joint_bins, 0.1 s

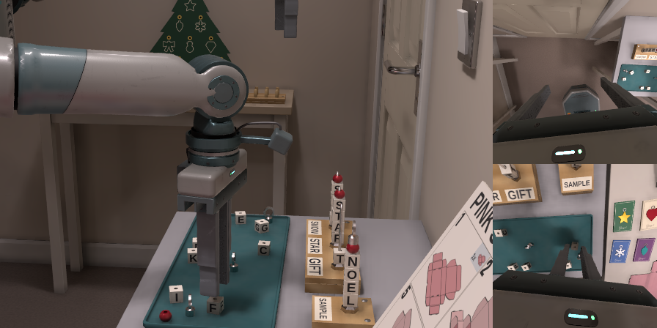R joints 66 78 -72 93 -96 84 -143, 518 -603 50, 0 0 -100, -39 -92 0, 28. L joints 109 7 -94 63 107 -97 57, 690 -3 314, 0 0 -100, 0 -100 0, 128. Torso joints 652. Camera 485 -1440 468, 8 95 -29, 100 -9 0

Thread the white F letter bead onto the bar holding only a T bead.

126 127 127 127 127 125 127 55 128 128 128 128 128 128 128 255 128
